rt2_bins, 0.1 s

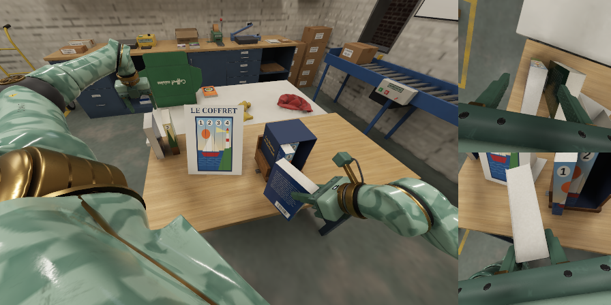R 413 50 188, 17 65 -74, 97 -26 0, 34. L 334 735 229, 7 12 -99, 86 -52 0, 80. Base. Head 41 46. Camera 106 53 582, 53 45 -72, 65 -76 0

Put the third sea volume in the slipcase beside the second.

0 140 117 129 129 128 114 199 128 128 128 128 128 128 70 128 128 128 128 128
